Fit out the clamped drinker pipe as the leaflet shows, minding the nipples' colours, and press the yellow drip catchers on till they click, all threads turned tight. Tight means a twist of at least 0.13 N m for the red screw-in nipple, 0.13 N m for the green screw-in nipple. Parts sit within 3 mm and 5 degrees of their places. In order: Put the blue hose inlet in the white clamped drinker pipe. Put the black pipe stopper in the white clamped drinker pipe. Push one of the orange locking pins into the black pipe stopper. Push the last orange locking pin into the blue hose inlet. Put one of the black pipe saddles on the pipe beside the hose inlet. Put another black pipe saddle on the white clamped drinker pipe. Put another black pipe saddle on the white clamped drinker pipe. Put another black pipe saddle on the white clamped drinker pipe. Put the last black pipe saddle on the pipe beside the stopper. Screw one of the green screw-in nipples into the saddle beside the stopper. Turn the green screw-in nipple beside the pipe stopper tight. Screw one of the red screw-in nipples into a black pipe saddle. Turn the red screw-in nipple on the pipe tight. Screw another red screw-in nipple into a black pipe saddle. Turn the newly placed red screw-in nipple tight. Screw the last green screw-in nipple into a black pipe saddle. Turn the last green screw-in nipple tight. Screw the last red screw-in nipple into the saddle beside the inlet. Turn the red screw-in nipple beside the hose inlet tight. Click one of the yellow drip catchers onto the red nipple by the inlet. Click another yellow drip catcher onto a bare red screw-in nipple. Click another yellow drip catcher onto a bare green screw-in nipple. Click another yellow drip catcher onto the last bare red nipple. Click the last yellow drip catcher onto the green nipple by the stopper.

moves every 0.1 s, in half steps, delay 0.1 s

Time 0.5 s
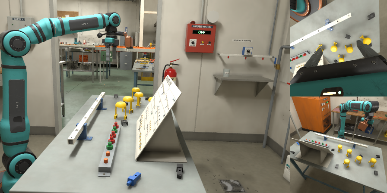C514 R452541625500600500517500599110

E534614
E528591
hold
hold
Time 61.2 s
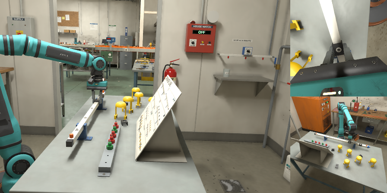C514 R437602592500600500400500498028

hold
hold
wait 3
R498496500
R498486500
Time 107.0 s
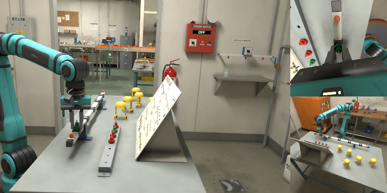C514 R438597480500600500400500492022

R498498502500630500500
R498498500500642500500
R498498501500644500500
R498498501500646500500
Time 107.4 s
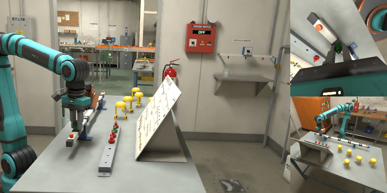C514 R438597480500600500422500562022

R498498501500646500500
R499498502500646500500
R497496501500646500500
R498496501500646500500
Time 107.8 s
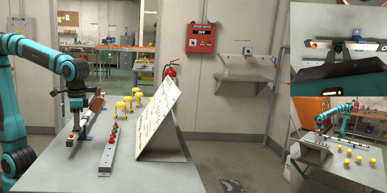C514 R439597480500600500492500600022

R498496502500646500500
R498496502500646500500
R498496501500646500500
R498496501500646500500
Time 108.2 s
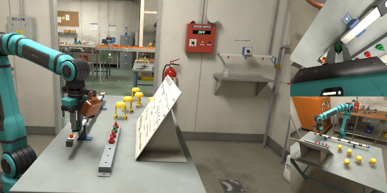C514 R438597479500600500567500574022

R499496501500646500500
R499496502500646500500
R499496502500646500500
R498496502500646500500
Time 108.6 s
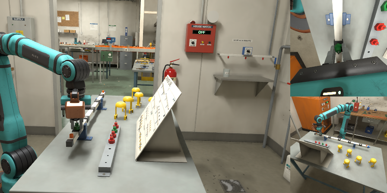C514 R438597479500600500600500502022

R498496502500646500500
R498496502500646500500
R499496503500644500500
R498496501500644500500
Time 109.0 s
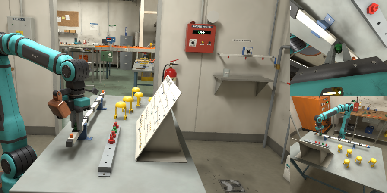C514 R438597479500600500570500428022

R499496501500646500500
R499496502500638500500
R499496502500622500500
R500496502500594500500
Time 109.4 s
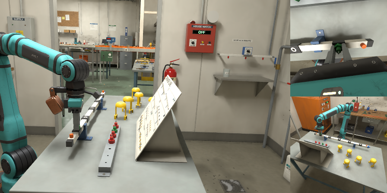C514 R438597480500600500500500400022

R498496502500558500500
hold
hold
hold
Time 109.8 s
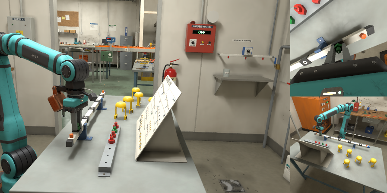C514 R438597480500600500474500403022

hold
R498496501500500500510
hold
hold
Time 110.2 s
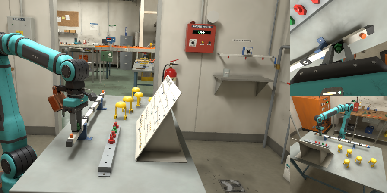C514 R438597480500600500474500403032

hold
R498498501500496500500
R499498502500474500500
R499498502500444500500
R499498502500406500500
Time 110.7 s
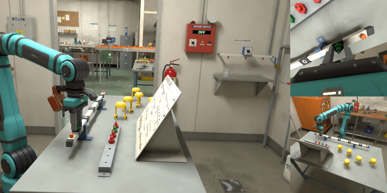C514 R438597480500600500486500401032

R498498500500378500500
R498498500500362500500
R498498500500354500500
R500498500498352499500
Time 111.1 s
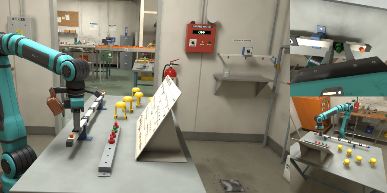C514 R438597480500600500554501416032

R499498502498352499500
R499498501499352499500
R498498501500352500500
R498498501500352500500
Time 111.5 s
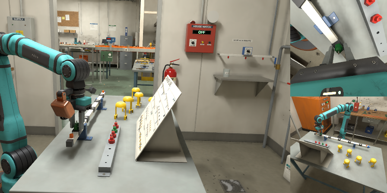C514 R438597480500600500599500483032

R498498500500352500500
R498498500500352500500
R498498500500352500500
R497498501500358500500
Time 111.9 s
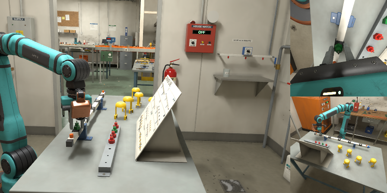C514 R439597480500600500579501561032

R497498500501374498500
R498498501502400499500
R498498501502438499500
R498498501500470500468
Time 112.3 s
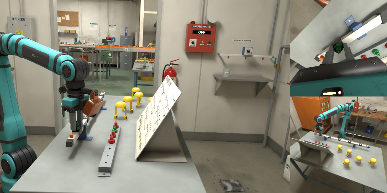C514 R438597480500600500529500596032

hold
hold
hold
R498498501500510500500
R498498501500534500500
